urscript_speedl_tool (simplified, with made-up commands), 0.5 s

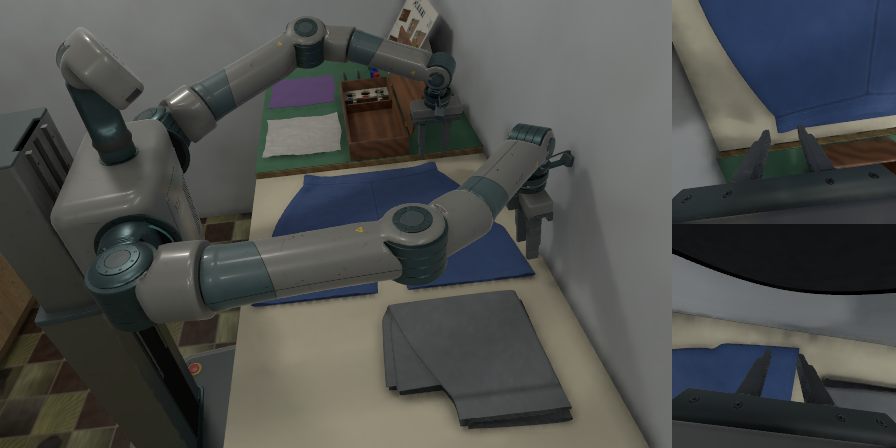R 345 743 766, 14 99 1, 7 0 -100, 46. L 202 741 1176, -1 98 17, -100 0 -6, 50. Base. Camera 810, -6 64 76, 100 10 0

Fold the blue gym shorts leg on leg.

right: speedl(in_tool([-0.004, 0.001, 0.021, 0.00, 0.00, 0.00]), a=5)
right: rq_move(163)
left: speedl(in_tool([0.002, -0.001, 0.024, 0.00, 0.00, 0.00]), a=5)
left: rq_move(156)
set_base([0.000, 0.000, 0.000])
